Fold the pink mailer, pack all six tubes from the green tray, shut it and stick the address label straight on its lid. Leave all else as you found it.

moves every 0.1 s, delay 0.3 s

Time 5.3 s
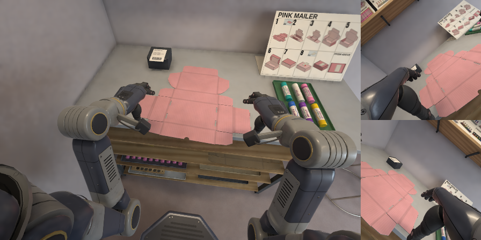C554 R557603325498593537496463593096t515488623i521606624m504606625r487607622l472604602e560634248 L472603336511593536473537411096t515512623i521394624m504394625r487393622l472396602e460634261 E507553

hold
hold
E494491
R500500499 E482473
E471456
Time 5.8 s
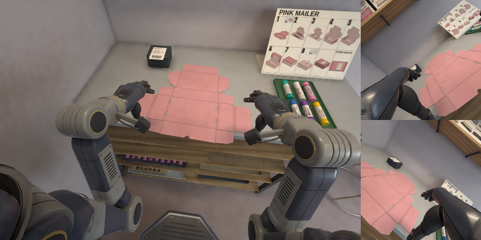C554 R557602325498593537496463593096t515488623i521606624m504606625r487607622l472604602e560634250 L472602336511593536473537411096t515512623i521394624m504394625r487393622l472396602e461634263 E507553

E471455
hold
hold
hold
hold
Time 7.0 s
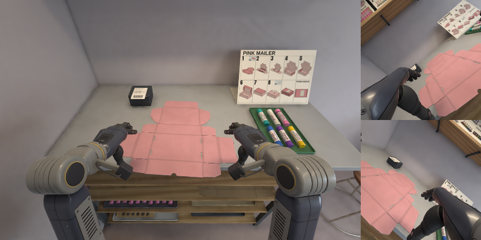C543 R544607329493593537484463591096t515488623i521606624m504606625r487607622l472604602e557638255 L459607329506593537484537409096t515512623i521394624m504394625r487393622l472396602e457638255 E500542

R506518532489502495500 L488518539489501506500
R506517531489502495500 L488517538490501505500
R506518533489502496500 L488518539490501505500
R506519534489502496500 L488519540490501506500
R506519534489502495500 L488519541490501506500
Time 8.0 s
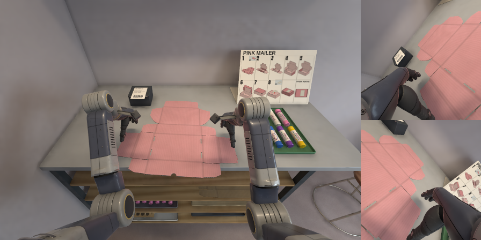C543 R551628364511599493488508599096t515488623i521606624m504606625r487607622l472604602e560624284 L445627371489599495477492403096t515512623i521394624m504394625r487393622l472396602e456620289 E500542

L500500499
hold
R500500501 L500501501
R500500501
hold
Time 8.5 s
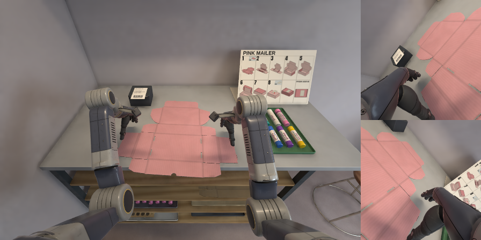C543 R551628366511599493488508599096t515488623i521606624m504606625r487607622l472604602e560624285 L444628373488599494477491403096t515512623i521394624m504394625r487393622l472396602e455619290 E500542

L500499499
hold
hold
R500511500 L500512500
R499523501 L500523500
R499527501 L500527499
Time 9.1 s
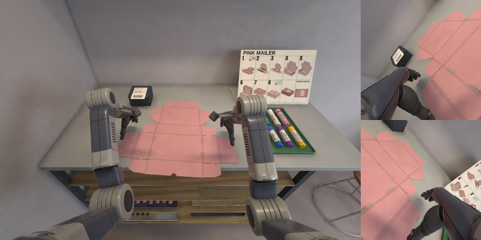C543 R551629366511599493488508599096t515488623i521606624m504606625r487607622l472604602e560624285 L445629373488599494477491403096t515512623i521394624m504394625r487393622l472396602e455619290 E500542

R499524501 L500524500
R499517500 L500518499
R500510499 L500510499
R500507499 L500506499
R500506499 L500506499
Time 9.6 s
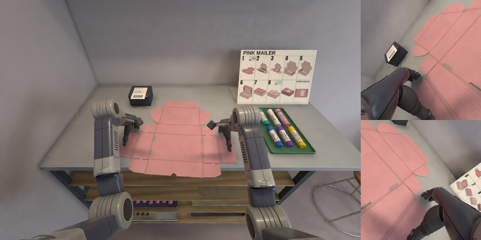C543 R551640367511599493488509599096t515488623i521606624m504606625r487607622l472604602e559627281 L445640373488599494477491403096t515512623i521394624m504394625r487393622l472396602e455623286 E500542

R500504499 L500505499
hold
hold
R498503497 L501503496
R496502494 L503503494
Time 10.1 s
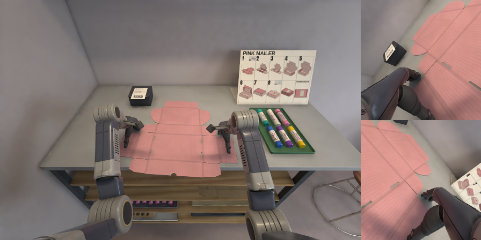C543 R550643368511599494488507599096t515488623i521606624m504606625r487607622l472604602e559628280 L445643374488599495477493403096t515512623i521394624m504394625r487393622l472396602e455624285 E500542

R494501493 L505502493m501500501
R495501493 L506501491
R501501491m502498501 L508501490
R508501489 L512502490m502503501
R514501487m501496501 L515502488m502504501
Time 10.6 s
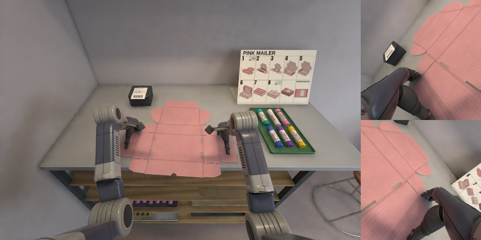C543 R549643366511599494489507599096t515488623i521606624m503608625r487607622l472604602e559629278 L446643372488599495477493403096t515512623i521394624m503391625r487393622l472396602e456625283 E500542

R517501486 L518502485
R518501486 L519502485m502504501
R518501485m500496501 L518502486m502504501
R516501487m499496501 L516502487m502504501
R513502488 L513502488i501500500
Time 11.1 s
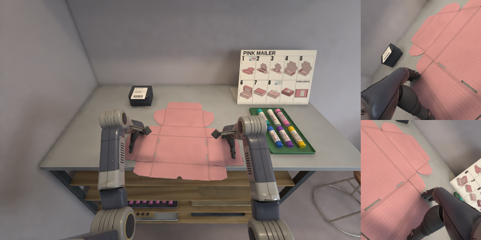C543 R555643360511599494488507599096t515488623i521606624m505608625r487607622l472604602e560631274 L453643367488599496477493403096t515512623i521394624m504392625r487393622l472396602e458628279 E500542

R508502488 L508502487
R503501487 L504502486
R501501486 L501502486
R501501486 L500502486
R501499492 L499500492m500504500
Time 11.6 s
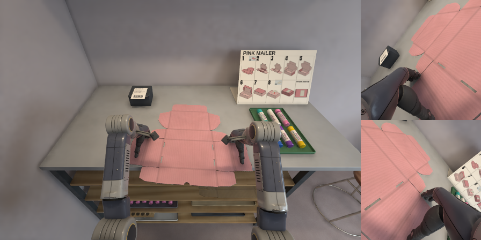C543 R561643354511599494488507599096t515488623i521606624m504606625r487607622l472604602e561633269 L459643361488599496477493403096t515512623i521394624m505393625r487393622l472396602e459630274 E500542

R502497498 L498497498i500502501
R503491500m500499500 L497492500m499502500
R503485498m500502499 L497486498m499498500
R502479496 L498480496m499497500
R501478494 L498478494i500499500e505494510
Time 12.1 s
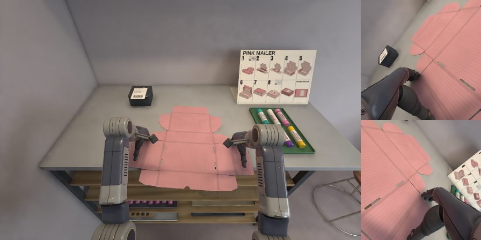C543 R562642351511599493488508599096t515488623i521606624m504604626r487607622l472604602e561634267 L459642357488599494477492403096t515512623i521394624m505397625r487393622l472396602e459632272 E500542

R500486495m500501500 L499486495
L500495498
hold
hold
hold
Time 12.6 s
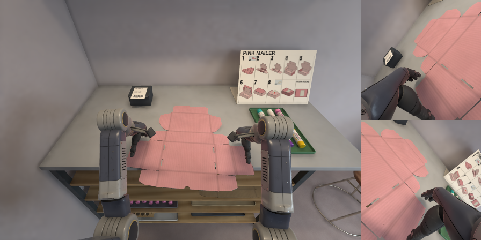C543 R563633349511599493488508599096t515488623i521606624m504606625r487607622l472604602e562632271 L458633355488599494477491403096t515512623i521395624m504394626r487393622l472396602e460629276 E500542

hold
R500498499 L500498498
R499498498
hold
hold
hold
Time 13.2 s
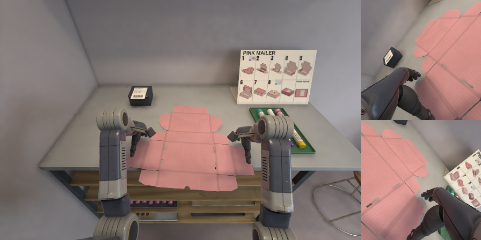C543 R563633349511599493488508599096t515488623i521606624m504606625r487607622l472604602e562632271 L458633355488599494477491403096t515512623i521394624m504394626r487393622l472396602e460629276 E500542

Rt519488494i502510495m500515496r498516493l497507495
Rt519481491i502508497m500519495r497518492l496505497
Rt517482490i503508497m501519494r497517492l495505497
Rt513489492i502507496m501518491r497516489l496505496
Rt517493492i501507496m500517490r498516488l497505496
Rt519497493i501507496m500514492r498515488l498505496
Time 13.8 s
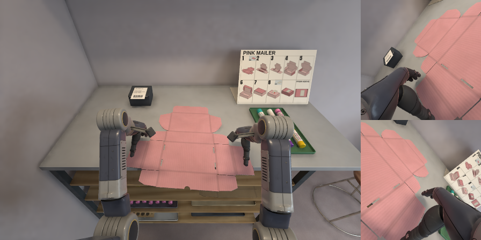C543 R563633349511599493488508599096t532476618i523612622m504622621r485622615l469608600e562632271 L458633355488599494477491403096t515512623i521394624m504394626r487393622l472396602e460629276 E500542

Rt519499492i501507496m500509494r499509492l498505496
Rt519498490i501507496m500507496r500506494l498505496
Rt518498489i501507496m500506496r500503497l498505495
Rt515500491i500507496m500505497l498505495
Rt516501488i500507495m500505496l498504495
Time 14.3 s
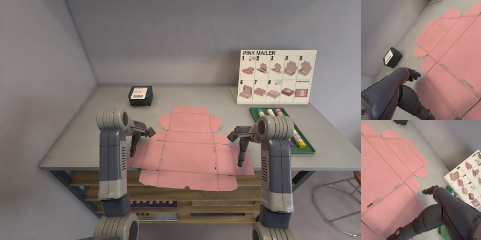C543 R563633349511599493488508599096t558471608i524618619m504643610r482642600l465615595e562632271 L458633355488599494477491403096t515512623i521394624m504394626r487393622l472396602e460629276 E500542

Rt516501487i500507495m500505496l499504495
Rt515501486i501507495m500504496l499504495 Lt514507497i501491496m500489498r499490497l498495497
Rt512503488i501507495m500502498 Lt519517492i502489495m500481494r498482492l496494496
Rt513504486i501506494l498504495 Lt517519490i502492496m500481494r497482492l495495497
Rt512505487i501506494l498504495 Lt514514491i502490495m500482492r497483490l495495496
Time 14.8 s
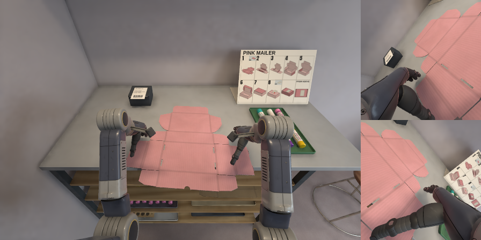C543 R563633349511599493488508599096t586475592i525628612m504652603r482645598l463619591e562632271 L458633355488599494477491403096t515512623i521394624m504394626r487393622l472396602e460629276 E500542

Rt509504490i501506494l498504495 Lt518507491i502490493m500483490r497484488l497495496
Rt509505488i501506494l499504495 Lt519504492i502490493m500485491r498485487l498495496
Rt510506486i500506494 Lt518502492i501493495m500489493r499488488l498495496
Rt509506486i500506494l500501499 Lt514500494i501493495m500493496l498495496
Rt507505485i500506494 Lt514499494i500493495m500494496l498495495
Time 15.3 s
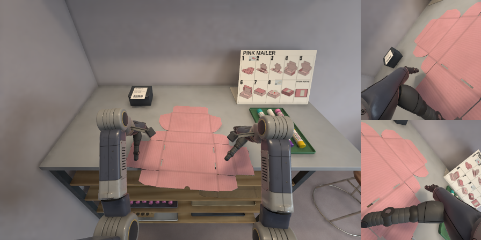C543 R563633349511599493488508599096t603481573i526634607m504654602r482645598l462623586e562632271 L458633355488599494477491403096t545530612i524378616m504364614r483365607l466389598e460629276 E500542

Rt506503481i501506494 Lt512499495i500493495m500495497l499495495
Rt505504483i501505494 Lt513498493i500494494m500495496l499495495
Rt504505487i501505494 Lt515498489i501494494m501495496l499496495
Rt503505489 Lt514500488i501494494m501495496l498496495
R501499500t503505489i500504495 L502500496t511499492i501494494l498496495
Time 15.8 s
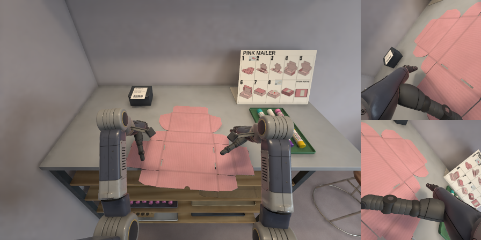C543 R563633349511599493488508599096t617492550i526641600m504654602r482645598l462625583e562632271 L458633355488599494477491403096t569528603i525370610m504352606r483356597l464382591e460629276 E500542

R504500504498496499500t502505491i500501498 L515502483502500499500t508498494i501494494m500499499
R507500508497491499500 L528504470503500498500t509498492i501494494l499496495
R509500510497489500500t500500497 L534505463503500497500t511499488i501494494l499499498
R509500510497489500500i500503496 L535506462503500497500t510497490i500494494
R509500510496489500500 L535506463503500497500t510496489i500494494l500501501
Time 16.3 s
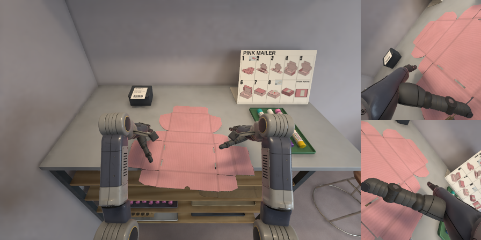C543 R564633350512599491484511598096t622501533i527644596m504654602r482645598l461625584e563632272 L463634350489599496477493403096t587524591i526366607m505346602r483356597l462376585e461631272 E500542

R509500511496489500500 L535506464503500497500t511495486i500494494
R508500511497489499500i500502498 L535507464502500497500t511494486i501495494
R508500510497489499500 L535506463502500497500t510494485i501497496
R508500510497489500500 L534506463503500497500t509494483i500500499
R508499510497489500500i500498502 L534506463503501497500t508495480
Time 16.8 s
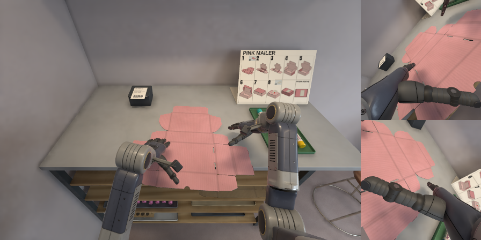C543 R569634357515598487463518591096t622501531i527645596m504654602r482645598l461625584e567626280 L482637331494600502477501403096t605518572i526358599m505346602r483356597l461376584e458638253 E500542

R508499510497489500500 L535506463503501496500t507495481
R508500510497490500500 L533507465503500497500t505494481
R508500510497490499500 L528512470502500497500t504494482
R508500510497489499500 L521517477501500498500
R508500510497489500500 L511521487
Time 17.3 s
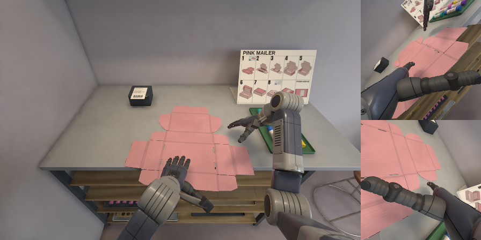C543 R574634363518597484445524580096t622501531i526644597m504654602r482645598l461625584e571619288 L502641311500600508476508403096t619503548i526357597m505346602r483356597l461376585e451640241 E500542

R508501511497489500500 L503521495
R507501511498489500500 L500516498
R506501510498489500500 L499510499
R504505509500490502500 L499507499
R502510509502492504500 L499508499m500502502
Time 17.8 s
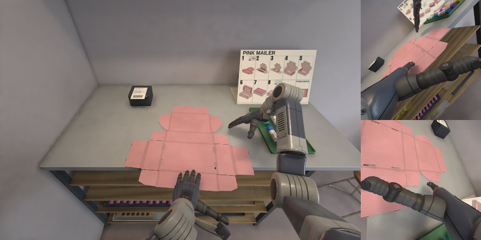C543 R579635369523596482430529565096t622501531i526643597m504654602r482645598l461625584e575610295 L510651303502599510477510403096t622498533i526357597m505346602r483356597l461376585e445640236 E500542

R501513509503492505500 L499509499m500504505
R501512510504492504500 L499509499499500500500m500507508r500501502
R500512510504493504500 Lm500509510r500500501
R497512509504493505500
R488511508504494507500 Lm500508508
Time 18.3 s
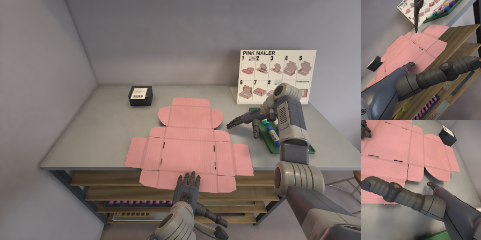C543 R580640375520597487418524551096t622501531i526643597m504654602r482645598l461625584e577603300 L510655303502599511477512403096t622498532i526357597m504344599r483355597l461376585e442640234 E500542

R479509508505495509500 Lm499505504
R475507508505496510500 Lm499500499
R475507507505497510500 Lm499494493
R476505507505497510500 Lm499491489
R476504506505497510500 Lm499492491
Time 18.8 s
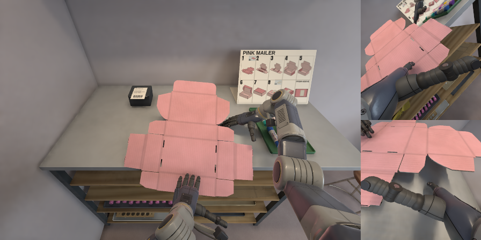C543 R574646381507600496410508543096t622501531i526644597m504654602r482645598l461625584e576600302 L510656303502599511477511403096t622498532i526357597m504352607r483355598l461376585e441639233 E500542

R477502505505497510500 Lm499496496
R478502504504497510500 Lm499503505r499500500
R477500505504498510500 Lm500505508
R478500504504498509500 Lm501509511
R487500502 Lm502513514
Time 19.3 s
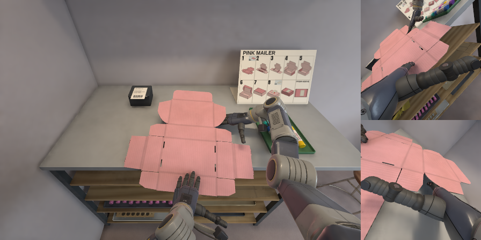C543 R560649385488599505408487537096t622501531i526644597m504654602r482645598l461625584e573601303 L510656303502599511477511403096t622498532i526357597m504342596r483355597l461376585e442639233 E500542

R496499500501500502500 Lm502506507
Lm501494493
R500499498500500500500 Lm500494493
Lm498494493
Lm497495492
